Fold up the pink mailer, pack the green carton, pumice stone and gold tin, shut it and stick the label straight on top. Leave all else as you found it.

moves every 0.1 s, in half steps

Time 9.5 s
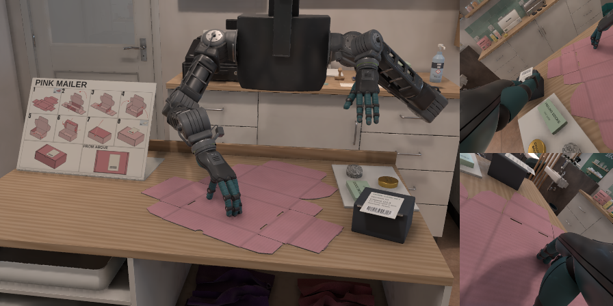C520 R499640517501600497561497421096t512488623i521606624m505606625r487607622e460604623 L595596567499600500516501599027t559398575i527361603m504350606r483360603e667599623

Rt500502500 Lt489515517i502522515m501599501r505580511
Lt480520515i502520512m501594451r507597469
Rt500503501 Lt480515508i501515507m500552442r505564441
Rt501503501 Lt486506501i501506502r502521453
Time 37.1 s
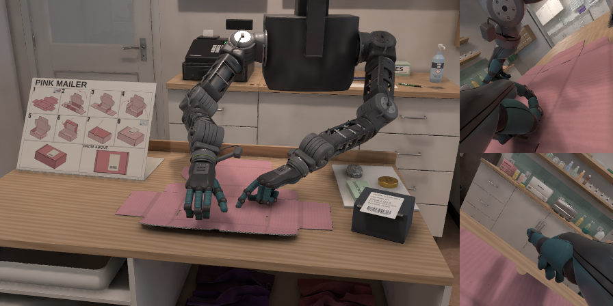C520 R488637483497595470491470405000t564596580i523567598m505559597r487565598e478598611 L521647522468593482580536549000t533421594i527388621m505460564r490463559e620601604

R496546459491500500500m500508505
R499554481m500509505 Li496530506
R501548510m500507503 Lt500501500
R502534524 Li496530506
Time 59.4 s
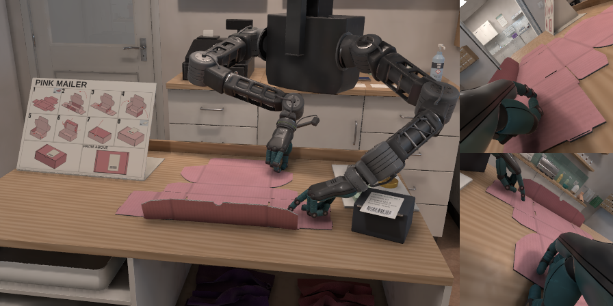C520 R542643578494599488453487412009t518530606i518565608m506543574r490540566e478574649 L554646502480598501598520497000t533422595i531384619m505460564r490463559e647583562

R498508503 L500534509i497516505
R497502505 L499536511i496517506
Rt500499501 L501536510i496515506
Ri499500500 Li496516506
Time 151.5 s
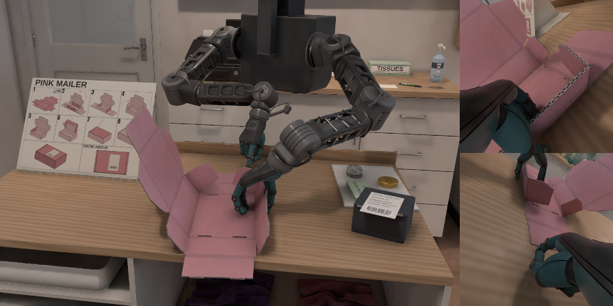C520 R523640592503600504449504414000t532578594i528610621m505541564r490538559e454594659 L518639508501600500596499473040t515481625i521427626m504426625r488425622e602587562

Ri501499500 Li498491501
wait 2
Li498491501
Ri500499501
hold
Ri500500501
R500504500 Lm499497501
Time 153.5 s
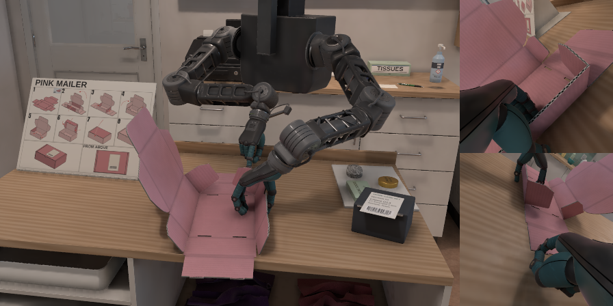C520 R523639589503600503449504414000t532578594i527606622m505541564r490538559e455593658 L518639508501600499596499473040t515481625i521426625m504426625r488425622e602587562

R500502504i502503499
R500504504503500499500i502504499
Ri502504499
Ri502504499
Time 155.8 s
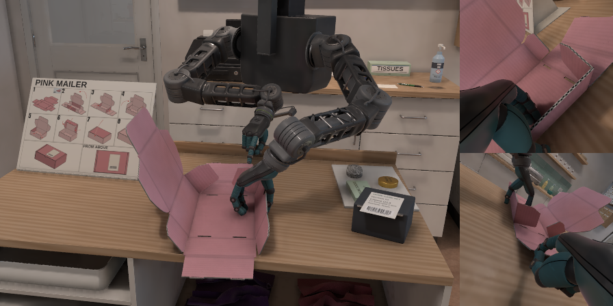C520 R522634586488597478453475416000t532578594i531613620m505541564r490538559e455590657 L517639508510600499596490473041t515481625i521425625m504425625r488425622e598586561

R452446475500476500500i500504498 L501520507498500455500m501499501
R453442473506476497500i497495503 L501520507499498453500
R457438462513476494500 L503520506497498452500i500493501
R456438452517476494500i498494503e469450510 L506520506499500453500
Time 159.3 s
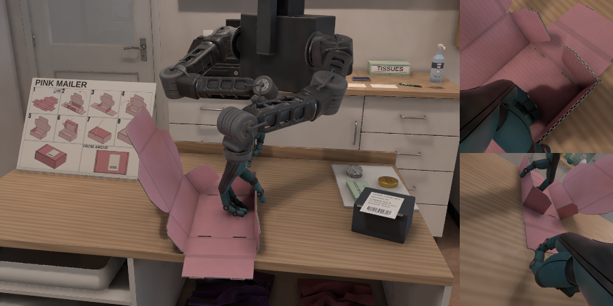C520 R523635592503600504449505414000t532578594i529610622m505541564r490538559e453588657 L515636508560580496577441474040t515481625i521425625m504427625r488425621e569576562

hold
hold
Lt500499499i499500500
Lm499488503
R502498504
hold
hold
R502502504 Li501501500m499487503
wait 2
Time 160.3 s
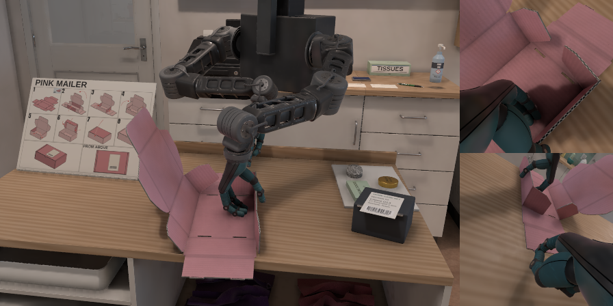C520 R523635592503600504449505414000t532578594i529610622m505541564r490538559e453588657 L515636508560580496577441474040t515481624i521426625m504427625r488425621e569576562

R502514504
R502522504
R502520504 Lt500500501m499486504
hold
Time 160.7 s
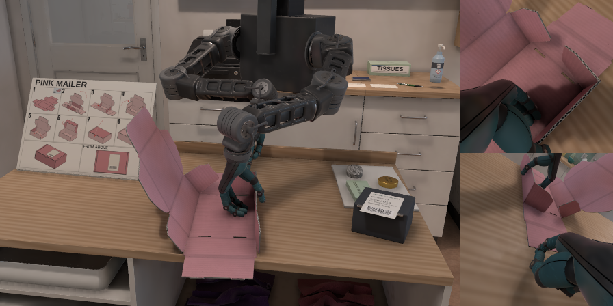C520 R523638592503600504449505414000t532578594i529610622m505541564r490538559e453589657 L515636508560580496577441474040t515481624i521426625m504427625r488425621e569576562

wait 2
Lt500498500m499485503
R504504505
R504508505 Lt500498499
R504510505 Lm499485503
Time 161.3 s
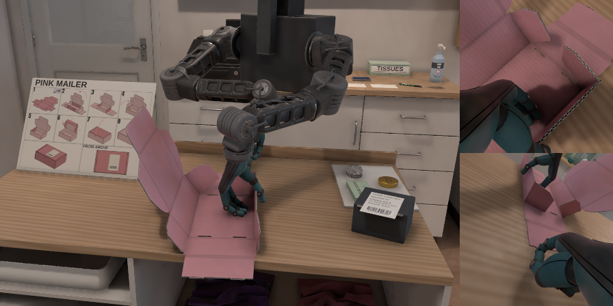C520 R523638592503600504449505414000t532578594i529610622m505541564r490538559e453589657 L515636508560580495577441474040t515481625i521426625m504427625r488425621e569576562

R502508504
R503508502 Lm499484503
R502508504
R504508505
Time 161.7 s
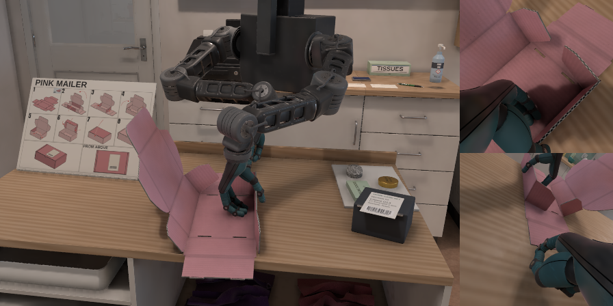C520 R523640592503600504449505414000t532578594i528610621m505541564r490538559e454590658 L515636508560580495577441474039t515480624i521426625m504427625r488425621e569576562

R502502504 L502502504500500500500
R502500504
Lm499485503
hold
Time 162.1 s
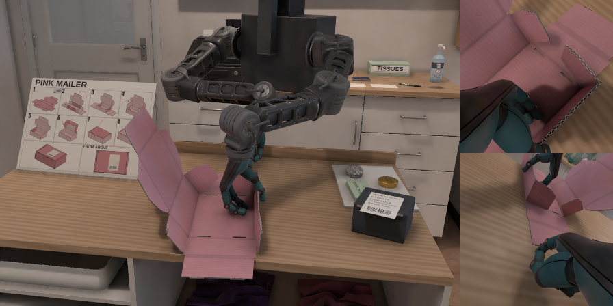C520 R523640592503600504449505414000t532578594i528611621m505541564r490538559e453590658 L516635508559581495577442475041t515480624i521426625m504422627r488425621e570576561

Lm499489501
Ri500499500 Lm499490501
Lt500500501m500491501
R500502500
R499504497 Lm500492501
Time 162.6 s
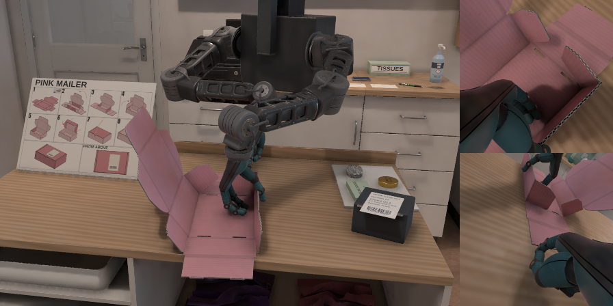C520 R523640592503600504449505414000t532578594i529610621m505541564r490538559e454590658 L516635508559580495577442475042t515481625i521426625m504422627r488425621e570576561

R500504496 Lm500493501
R500504496
R500504496 Lm500494501
R499504497i501500500 Lt500498499
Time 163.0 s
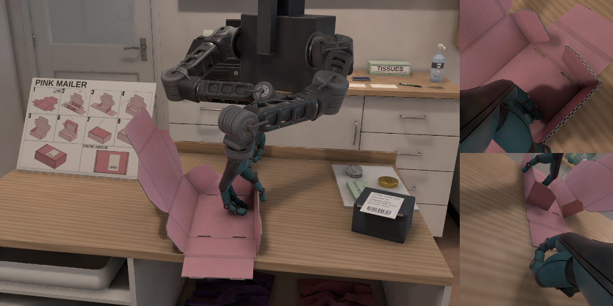C520 R523640591503600504449505414000t532578594i528609621m505541564r490538559e454590657 L515635508559580495577442475043t515482625i521426625m504423626r488425621e569576561

R498504496 Lm500495500
R499502495 Lt500497499
R499502495 Lm500496501
R500504496 Lm500496501
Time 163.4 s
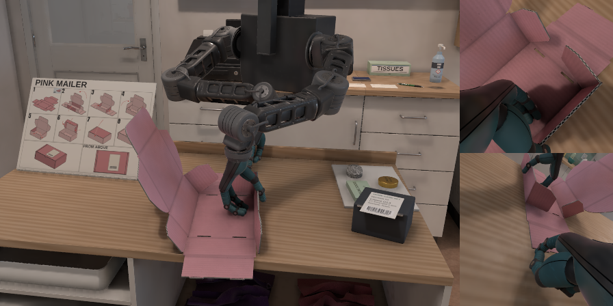C520 R523640590503600504449505414000t532578594i529609621m505541564r490538559e454590657 L515635508559580495577442475042t515481624i521426625m504423625r488425621e569576561

R500504496 Lm500497501
R500504496
R500504496 Lm500497501
R501504494 Lm500498501
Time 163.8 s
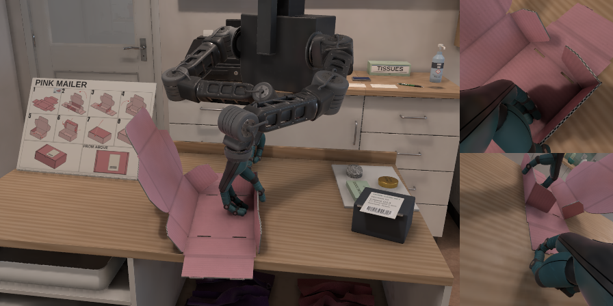C520 R523640589503600504449504414000t532578594i528608622m505541564r490538559e455589657 L515635508559580495577442475041t515481624i521426625m504424626r488425621e569576561

R499504493i501502500
R501502503 L500500500500500500500m501498501
Ri503505499
Lm501499500
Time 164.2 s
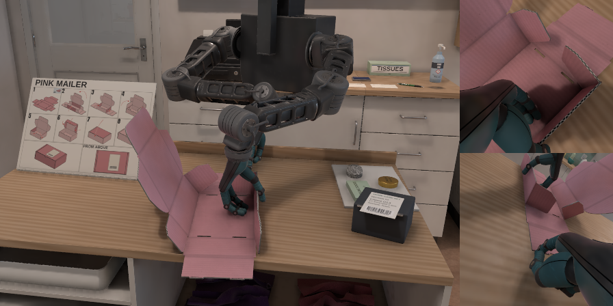C520 R523640589503600504449504414000t532578594i528608622m505541564r490538559e455590657 L515635508559580495577442475041t515480624i521426625m504423626r488425621e569576561

Ri502504498
Lt500499501
Ri501504498 Lm500501500
R499504497 Lt500499500
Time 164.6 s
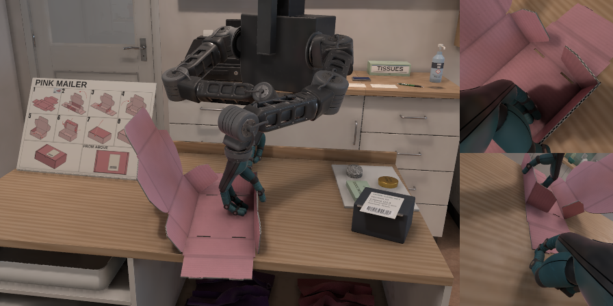C520 R523640589503600504449505414000t532578594i529609622m505541564r490538559e455590657 L515635508559580495577442475041t515481625i521426625m505423626r488425621e569576561

R498504492502500501500
R497500489 Lt501499500m499501500
R498498492503500499500
R498496496499500502500i502505498
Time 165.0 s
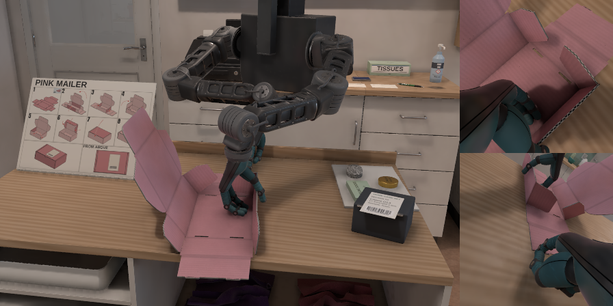C520 R523639588502600505449505414000t532578594i528608622m505541564r490538559e455589656 L515635508559580495577442474041t513481625i521426625m504425626r488425621e569576562

R498494499493500505500 Lt503498500
R501494498489500507500i502506497
Ri502507497 Lt504498500
hold
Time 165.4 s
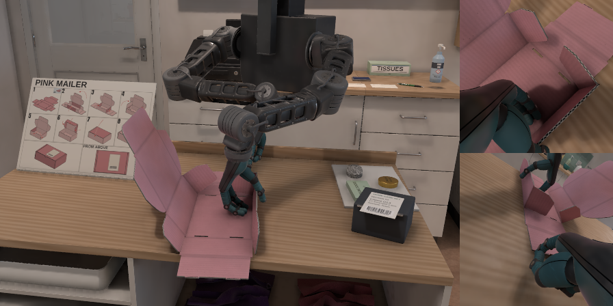C520 R523639588499600500449499414000t532578594i528608622m505541564r490538559e456589656 L515635508559580495577442474041t513481625i521426625m504425626r488425621e569576562

Lt504498500
Ri502507497
R499498497497498501500i503508497 Lt504498500
R499496497486498508500 Lm501501499
R499492497473500515500i503508497 Lt504498499
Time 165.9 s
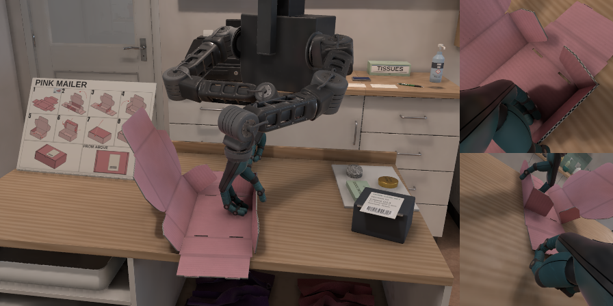C520 R522639587497600497449496414000t532578594i528609622m505541564r490538559e455589656 L515635508559580496577442474041t514481625i521426625m504426625r488425621e569576562

R502484497470500517500i503508496 L501502503
R499476495472498516500i499498501 Lt499500500
R484464488481490510500i498495502
R466456483491482504500i498495502 Lt498501501m499499501
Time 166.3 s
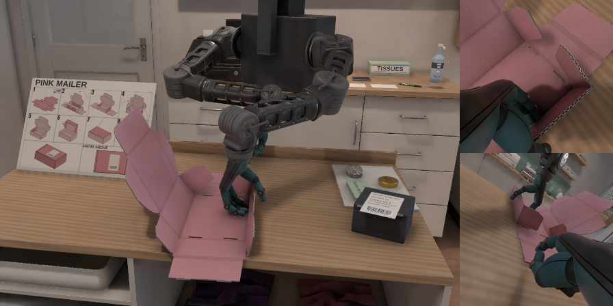C520 R522634585488597478453475415000t532578594i530613620m505541564r490538559e455586655 L516635508559580495577441475039t517480624i521426625m505426625r488425621e569576561

R454446476500478500500i499497501
R453442469505476499500 Lt499500500
R456438456512476495500
R455438446517476494500
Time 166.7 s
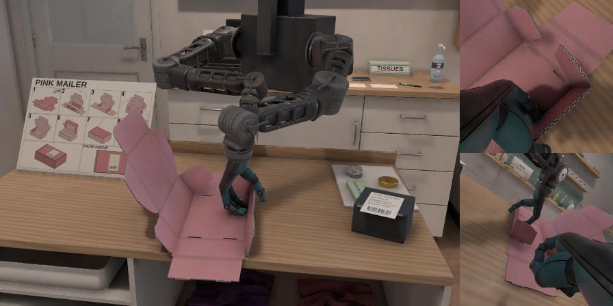C520 R513624580491597478465476409000t532578594i529610621m505541564r490538559e445578660 L515635508559580495577442475041t516481625i521426625m504425626r488425621e570576561

R453442437517476494500 Lt499500500
R454450432515476495500
R453462425509476496500e499470495
R456474424505478499500e506476490
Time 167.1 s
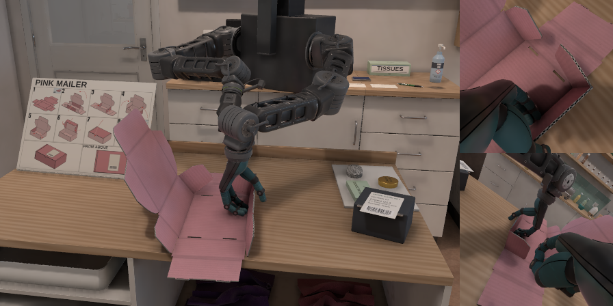C520 R503613566498599489482489402000t532578594i529610621m505541564r490538559e442571660 L516635508559580495577442475041t515481625i521426625m504425626r488425621e570576561

R471486449503486499500e503484495
R489496480e501496498
hold
hold
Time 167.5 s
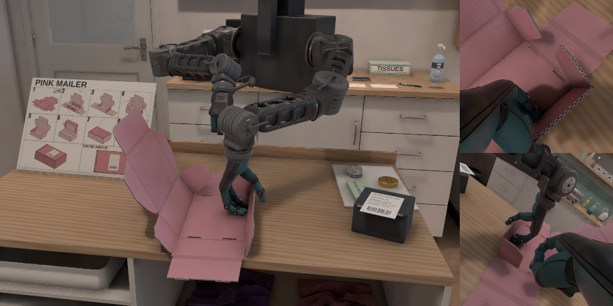C520 R499611559499600491489491401000t532578594i529610621m505541564r490538559e443569659 L516635508559580495577442475041t515481625i521426625m504425626r488425621e569576561

hold
hold
Lt500499500
R499500497
hold
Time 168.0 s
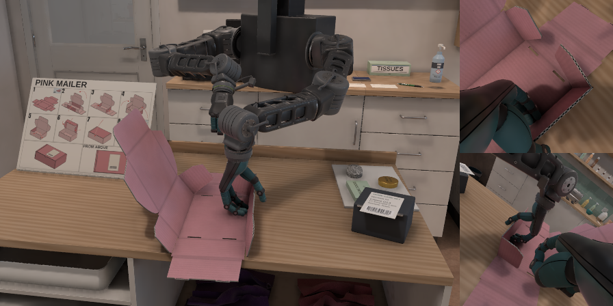C520 R499611559498600491488490401000t532578594i529610621m505541564r490538559e443570659 L516635508559580495577442475040t515481625i521426625m504425626r488425621e570576561

hold
R500500500
Lt501500500
hold
R510512515501506498500 Lt501500499i499500500
R529530542505516499500
R545546562508526498500
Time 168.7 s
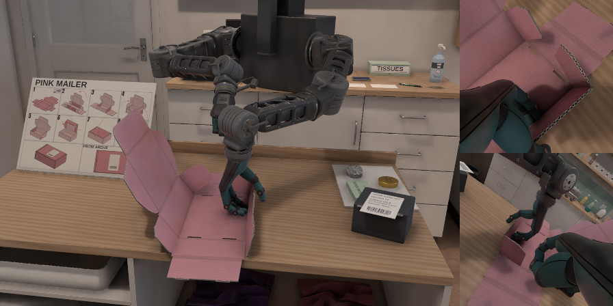C520 R501612561499600491486491401000t532578594i529610621m505541564r490538559e443571659 L515635508559580495577442475040t516481624i521426625m504425626r488425621e570576561

R552550571509530496500 Lt499500501
R550550570509532496500e520524489 Lt499500501i501500500
R548550569511530497500
R548550569511530497500
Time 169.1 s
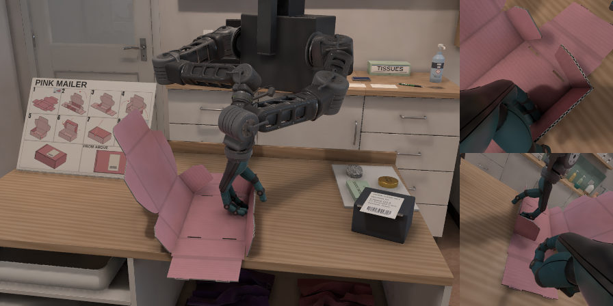C520 R512623577500600498463498407000t532578594i529610621m505541564r490538559e447576657 L515635508559580495577442475041t515482625i521425625m504425626r488425621e569576561

R549550572511530497500
R541548560508526498500
R527544538505516499500
R512534516503508499500e511514497
